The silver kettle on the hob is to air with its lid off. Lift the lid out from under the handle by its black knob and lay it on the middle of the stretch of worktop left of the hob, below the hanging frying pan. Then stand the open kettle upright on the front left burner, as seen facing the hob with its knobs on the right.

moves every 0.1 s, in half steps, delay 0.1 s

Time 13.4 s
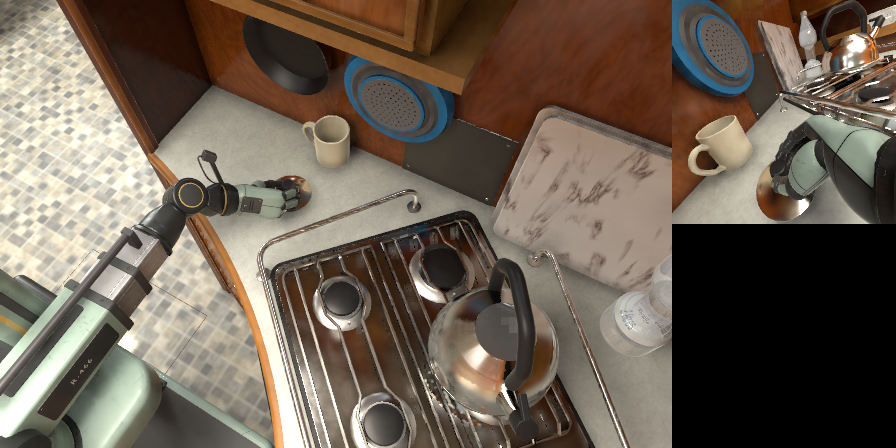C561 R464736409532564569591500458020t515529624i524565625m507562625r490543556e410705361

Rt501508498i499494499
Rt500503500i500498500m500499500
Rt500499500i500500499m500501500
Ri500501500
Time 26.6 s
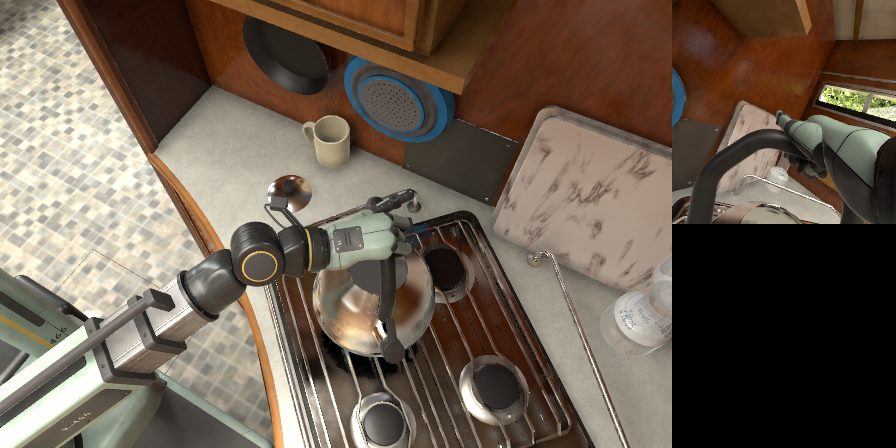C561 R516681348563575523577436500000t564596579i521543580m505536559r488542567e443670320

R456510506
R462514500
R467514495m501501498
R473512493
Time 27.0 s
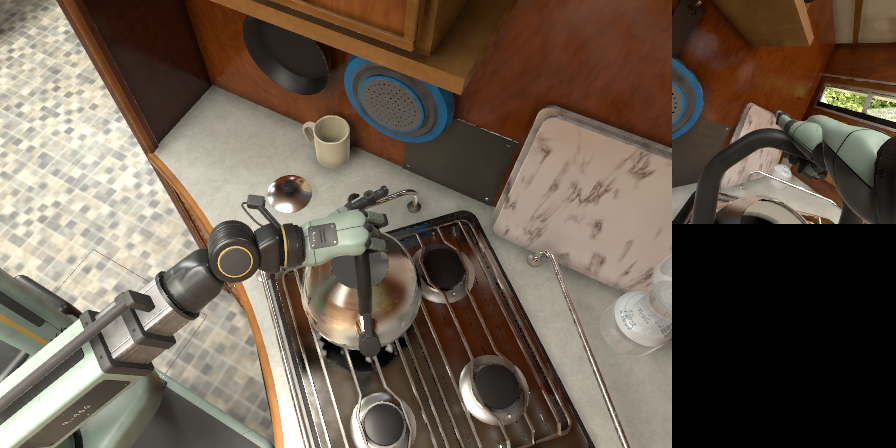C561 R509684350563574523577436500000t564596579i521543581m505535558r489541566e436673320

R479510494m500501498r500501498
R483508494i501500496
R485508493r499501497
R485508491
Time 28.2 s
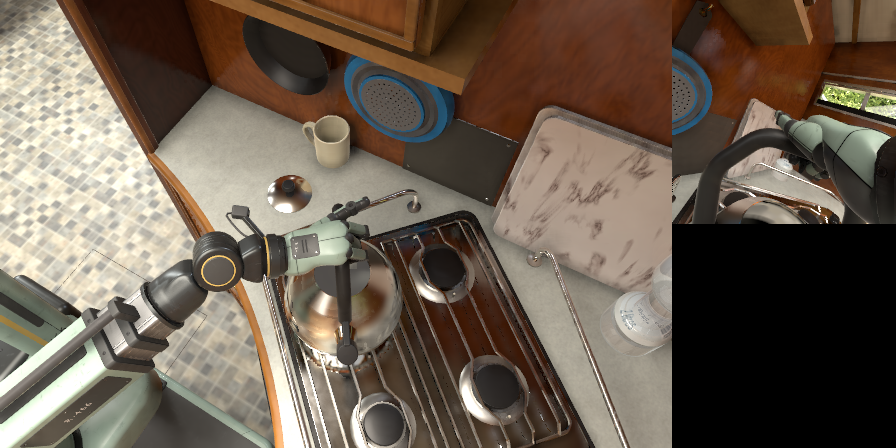C561 R504688349562575524577436500000t563596579i522543580m505535557r488539565e432676319

Ri501525521m500529547r499529537
R502500498498500500500i501534521m500547545r499536535
Rt501500500i501524510r498531519
R500498496i501514504m500520508r499514505
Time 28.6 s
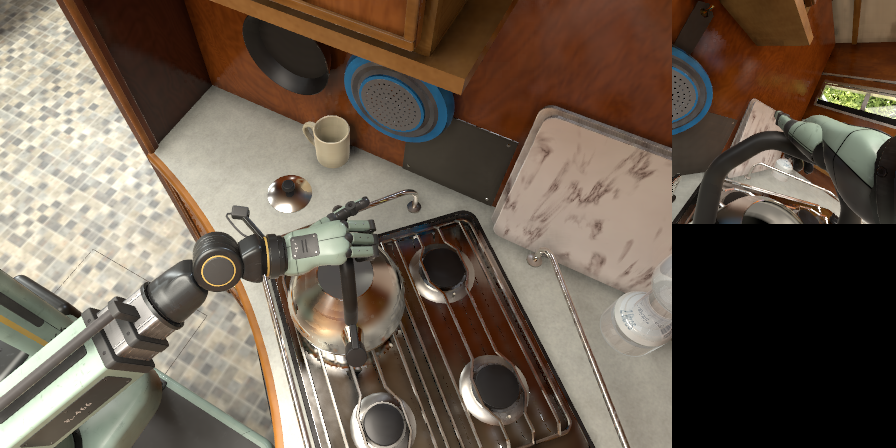C561 R504689349562575524577436501000t564596580i523572603m505569608r487569604e432676319

Rm500509502r500505501
hold
R500488498i500501500m500503500r500501500
R502472498
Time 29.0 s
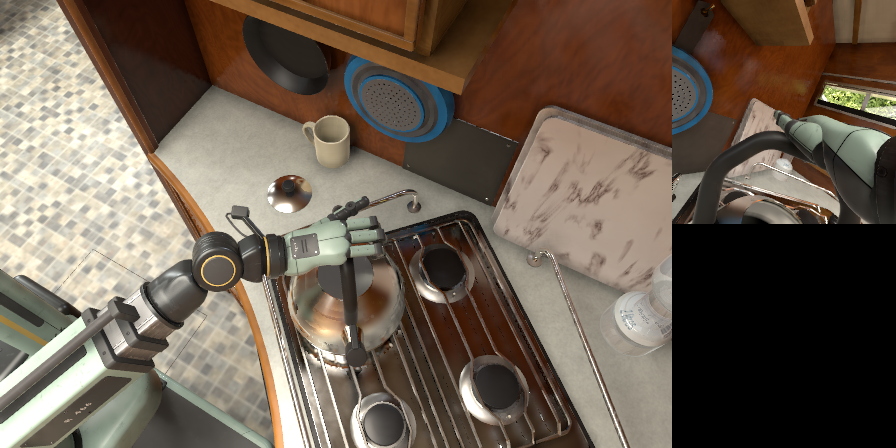C561 R503688349562575523577436501000t565596580i523580605m505583611r487578606e432676319

R500448496
R495428494
R483412490
R468404485
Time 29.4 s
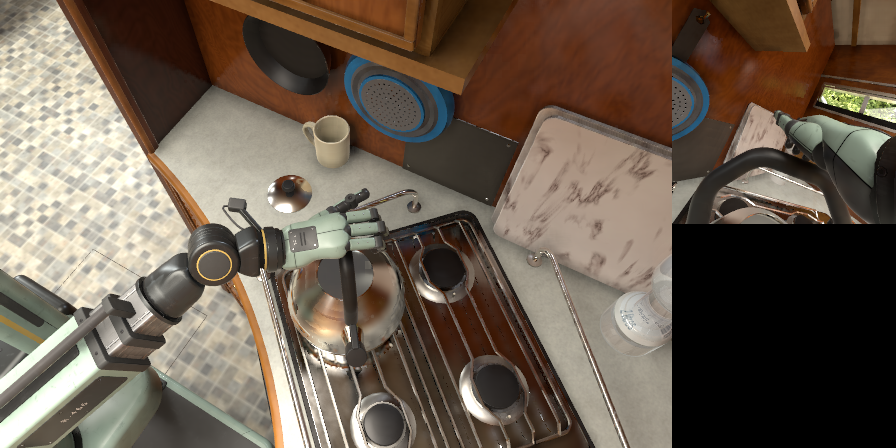C561 R503681348562575523577436501000t565596580i523581605m505584611r487578606e432670319

R454406481
R443412476
R445428475
R454444479
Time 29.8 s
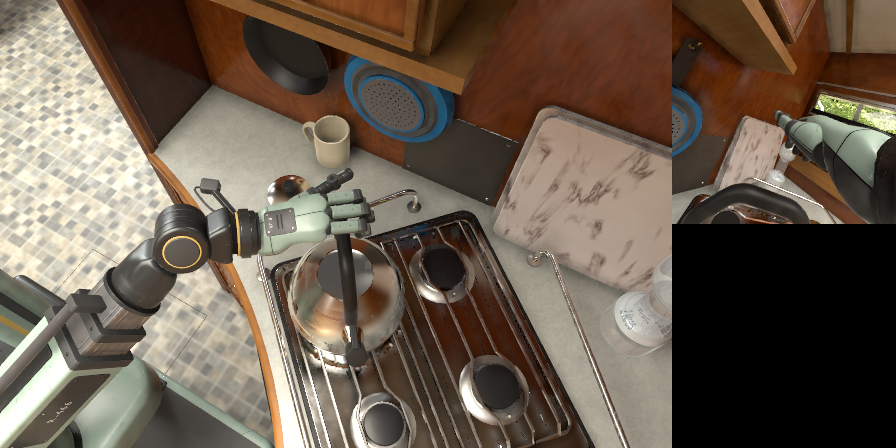C561 R495663345562575523577436501000t565596580i523581605m505584611r487578606e424655316

R470464485
R485480491
hold
hold
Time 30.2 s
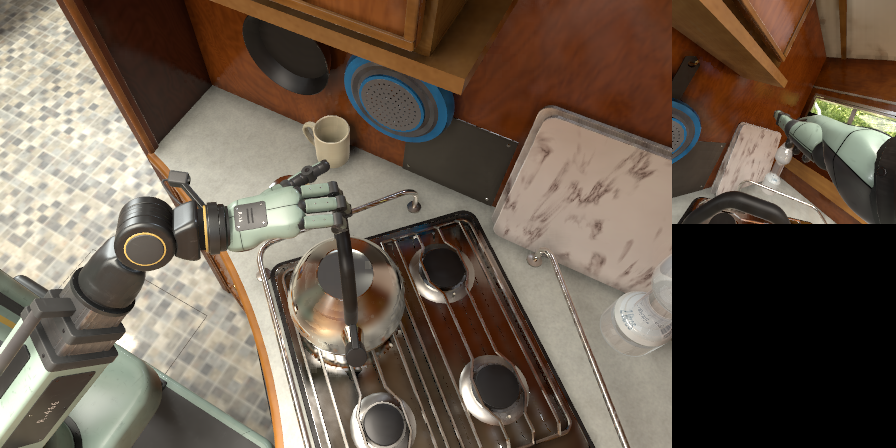C561 R489657343562575523577436501000t565596580i523581605m505584611r487578606e421652315

hold
hold
hold
hold
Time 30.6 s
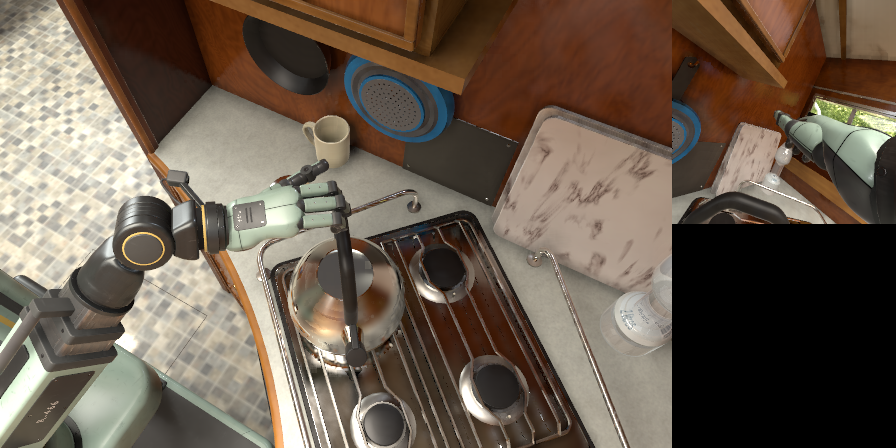C561 R489657343562575523577436501000t565596580i523581605m505584611r487578606e421652315

hold
hold
hold
hold
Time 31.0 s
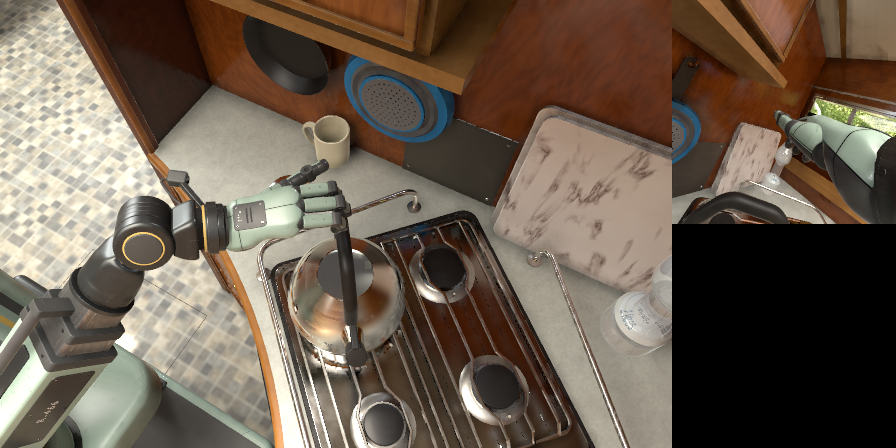C561 R489657343562575523577436501000t565596580i523581605m505584611r487578606e421652315

hold
hold
hold
hold
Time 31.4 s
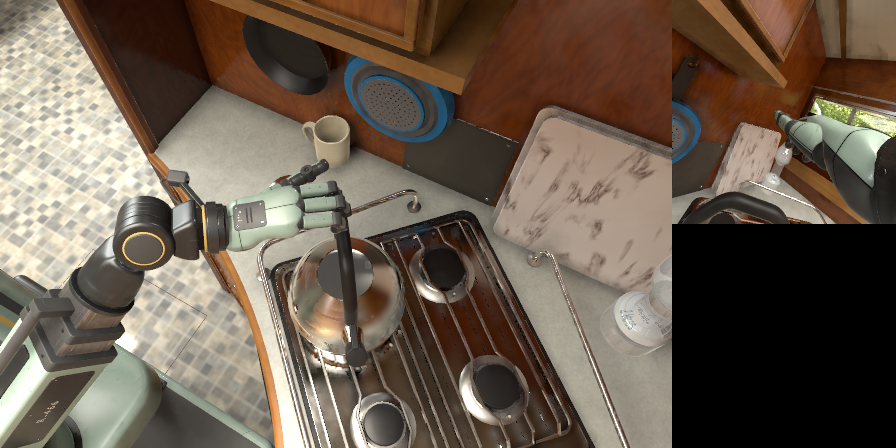C561 R489657343562575523577436501000t565596580i523581605m505584611r487578606e421652315

hold
hold
hold
hold
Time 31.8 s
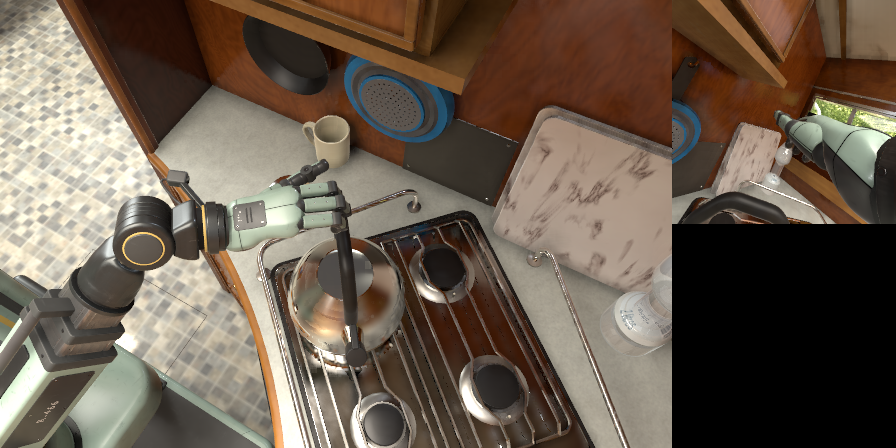C561 R489657343562575523577436501000t565596580i523581605m505584611r487578606e421652315

done
